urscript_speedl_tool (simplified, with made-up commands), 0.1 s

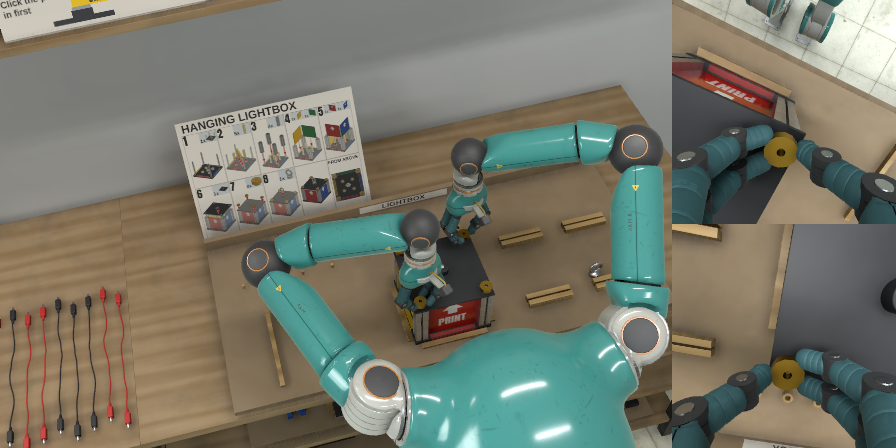R 169 1387 1093, 1 100 1, -90 1 -45, 16, tips 0 -17 145, 12 17 146, -12 17 146. L 61 1387 921, 0 100 0, -81 0 -58, 16, tips 0 17 145, 12 -16 146, -12 -17 146. Base. Camera 1549, -6 77 63, 100 8 0

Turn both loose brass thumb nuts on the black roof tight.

right: speedl(in_tool([0.000, 0.000, 0.000, 0.01, 0.02, 0.90]), a=5)
right: rq_move(252)
right: set_thumb([0.000, 0.000, 0.000])
right: set_index([0.000, 0.000, 0.000])
right: set_middle([0.000, 0.000, 0.000])
left: speedl(in_tool([0.000, 0.000, 0.000, 0.00, 0.01, 0.88]), a=5)
left: rq_move(253)
left: set_thumb([0.000, 0.000, 0.000])
left: set_index([0.000, -0.010, 0.002])
left: set_middle([0.000, 0.000, 0.000])
set_base([0.000, 0.000, 0.00])
